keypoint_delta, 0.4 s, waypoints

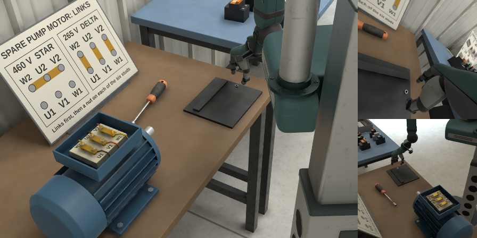R 140 823 1187, 0 100 0, -42 0 91, 32, tips 17 20 122, 15 88 128, 6 44 75. Base. Camera 868, -4 64 77, 100 6 0

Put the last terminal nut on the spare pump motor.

R501500500517500463484500536t498468501i501517496m500500500 B500500500
